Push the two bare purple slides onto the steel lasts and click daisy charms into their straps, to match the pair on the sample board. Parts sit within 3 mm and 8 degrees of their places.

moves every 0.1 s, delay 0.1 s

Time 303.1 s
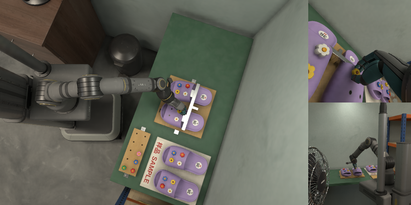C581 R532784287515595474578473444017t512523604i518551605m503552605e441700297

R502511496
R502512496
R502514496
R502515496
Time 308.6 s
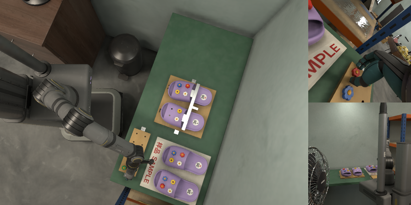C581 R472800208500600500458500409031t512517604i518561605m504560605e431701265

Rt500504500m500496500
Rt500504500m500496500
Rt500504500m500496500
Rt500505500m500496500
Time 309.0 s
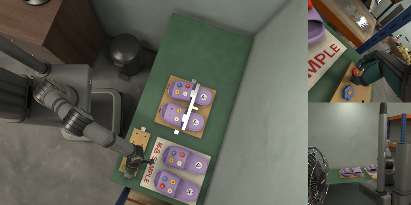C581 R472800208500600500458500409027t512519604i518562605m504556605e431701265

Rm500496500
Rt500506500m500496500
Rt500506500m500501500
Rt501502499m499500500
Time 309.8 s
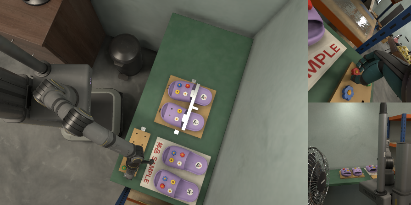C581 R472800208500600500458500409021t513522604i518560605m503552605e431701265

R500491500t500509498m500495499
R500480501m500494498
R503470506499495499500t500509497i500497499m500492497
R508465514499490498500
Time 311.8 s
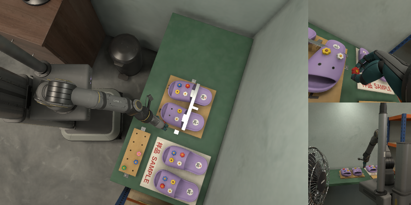C581 R511778272526596504574482435017t513524604i518556604m503552606e422682287

R512501517
R506500507500496498500
R502500501500499499500
Rt498509498
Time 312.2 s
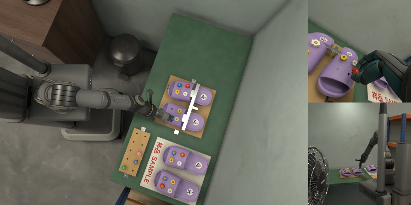C581 R516779280529596506582479447017t513524604i518556604m503552606e424684286

hold
hold
R503507500500498500500
R505514501500497500500
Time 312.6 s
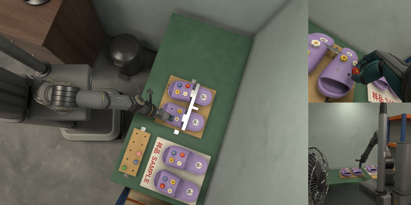C581 R516779280529595506582479447017t512524604i518556604m503552606e425684286

R505517501499497500500
R505515501e509511490
R503511501e507509490
R503509500e505508490
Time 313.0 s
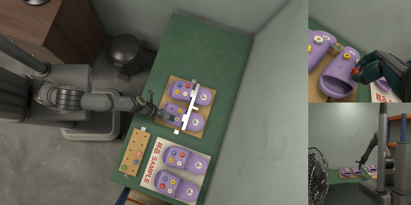C581 R517784280529596507584478450017t512524604i518555604m503552606e428688283

hold
R501503500
hold
hold
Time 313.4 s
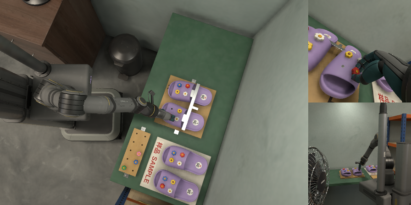C581 R518786280529596506584478450017t512524604i518555604m503552606e429690281

R501504500t500512497i500497500m501491496
R502507500t501520493i499492498m501489494
R503509500t502522492i499490497m501488494
R503511500t502523492
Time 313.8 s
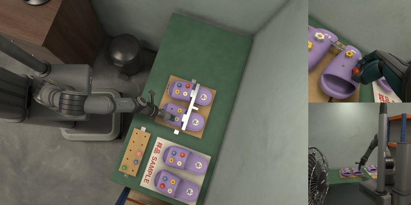C581 R518787280529595506584478450016t512524604i518555604m504552605e429690280

R504512501m500488495
R504513501t503524491i500490497m500490497
hold
hold
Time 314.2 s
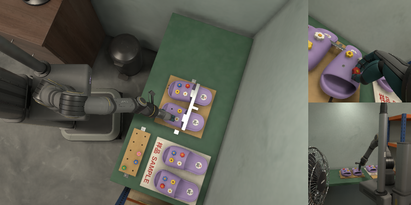C581 R518787280529595506584477450015t512525604i518554604m503551605e430691280

hold
hold
R503508500t502520493i499492498m501492497
R503505500t501509498i499496499m500496499
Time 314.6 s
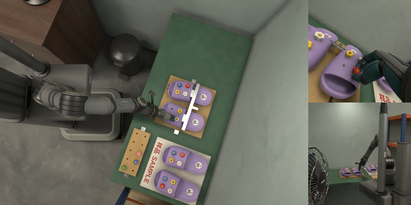C581 R518787280529595506584477450015t513525604i518554604m503552605e430691280

R502502500t500499500i500501500m500501500
R501499500t500499500
R500497499t500499500i500502500m500502500
R499494499t500498500i500502500m500502500
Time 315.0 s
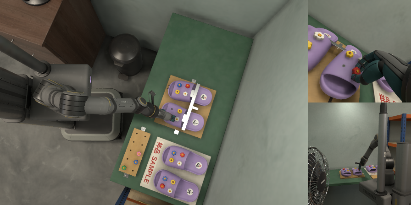C581 R519787280529596506584478450018t513523604i518555604m503553605e430691280

R496486498t500496500i500505500m500505500
R492479496500501501500t500492500i500508501m500510500
R485474486501508502500m501509500
R478475475502516503500t500496500i500503501
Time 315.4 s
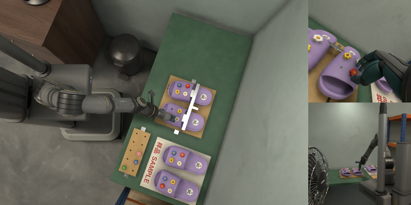C581 R518783280529596506584478450027t513519604i518560604m502558605e427688281

R471481462503525505500m501502500
R467489453504532506500
R465495448504535507500
R464498446504537507500i499500500
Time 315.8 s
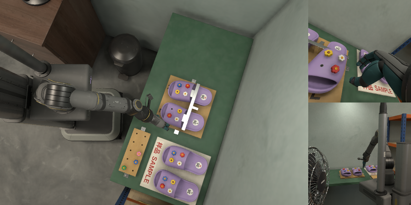C581 R509776269525597503570484430035t512515604i518563605m504564605e420682286

R464500446504537508500
R464502445504537508500
R464507446504537508500
R465512447504538508500
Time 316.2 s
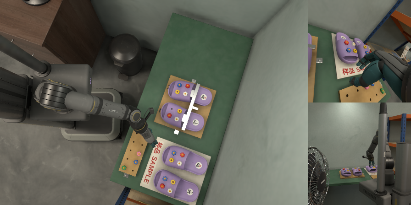C581 R496776250518598498535492407035t512515604i517563605m504564605e418681285

R466519449504538508500
R468526452504538507500
R470532457504536507500
R474534463503533506500
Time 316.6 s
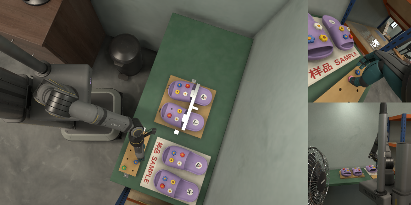C581 R484782232508600498491498400035t512515604i517563605m504564605e423685279

R479530472502526505500
R485523480502519504500
R492513489501511502500
R496506495
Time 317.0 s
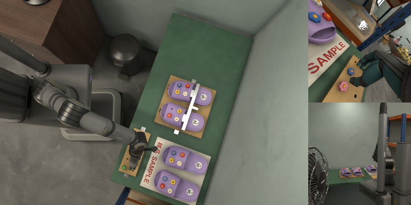C581 R476792222501600500459500409035t512515604i517563605m504564605e429694272

R499501498
hold
hold
hold
R501506499500500501500
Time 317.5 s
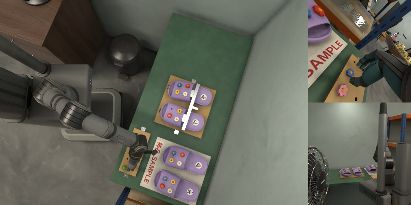C581 R475794220501600500455500411035t512515604i517563605m504564605e430696271

R502513497
R502518496e506513492
R502517496
R501512497
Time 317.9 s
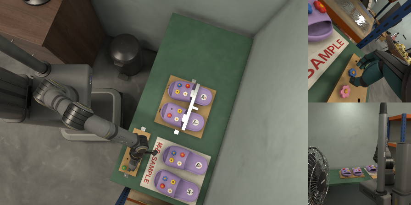C581 R475797220500600500455500411035t512515604i517563605m504564605e432699270

hold
hold
hold
Rt500505500i500496500m500495500
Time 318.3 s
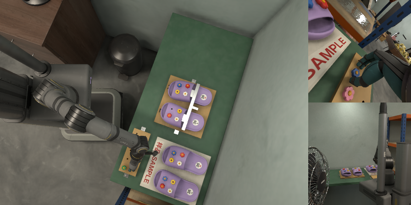C581 R476800219500600500455500411035t512515604i517563605m504563605e432700268

hold
Ri500495500
Rt500504500i500495500m500495500
Rt500504500m500495500
Ri501495500m500495500
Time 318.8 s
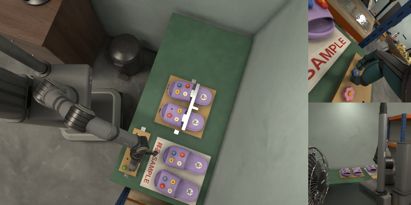C581 R476800219500600500455500411027t512519604i517560605m504558605e432700268

Rt500499500i501494500m500495500
Ri500494500m500495500
Ri500494500m500495500
Ri500493500m500501500
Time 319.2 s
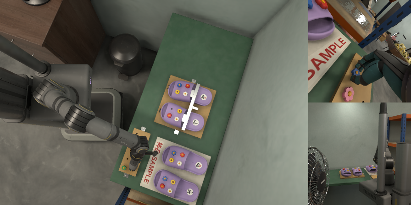C581 R476800219500600500454500411022t512520604i518556606m504553606e432700268

Ri500493499
Ri500492499
Ri500492499
Rt500505499i500496499m500498499
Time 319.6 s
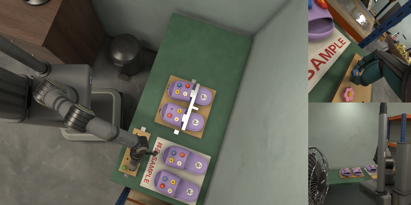C581 R476799219500600500454500411021t512518604i518550606m504553606e432700268

Rt501510499i499495498m500496499
Rt501514497i499493496m500495498
R501496501i499492497
R500486501i499490497m500496499
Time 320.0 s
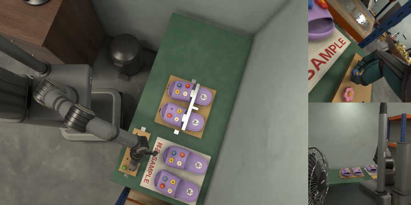C581 R476800219500600500455500411017t512520604i518550606m503551605e432700268

R502475504500498500500
R506467510499493500500
R512463521497485501500t501510498i499492497
R519460532495477501500t501509498m500497499
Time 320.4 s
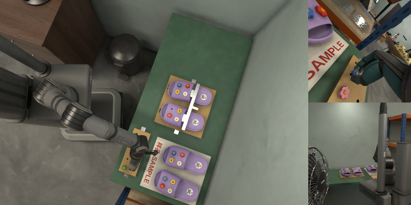C581 R476793220500600500457500410017t512521604i518549606m503551605e430696270

R525462541494471501500i500493497
R529468548494469501500t502510498
R532478553494468502500t502512498i500492498
R533486556493468502500t501511498i499493498e496490520
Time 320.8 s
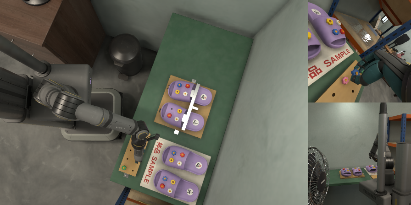C581 R484780232500600493486493401017t512520604i518549606m503550605e425687279

R535492558493467501500t501509498
R535496558494467501500
R535499559494468501500
R535500559494468501500
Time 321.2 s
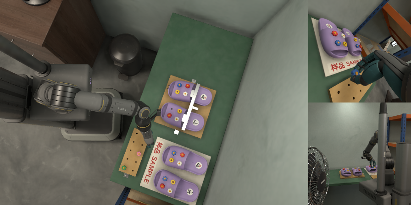C581 R496776251502599485525485404017t513520605i518549606m503550605e425684286

R535502559494468501500
R535504559494468501500
R534505557494468500500
R533505554494469500500t501511498
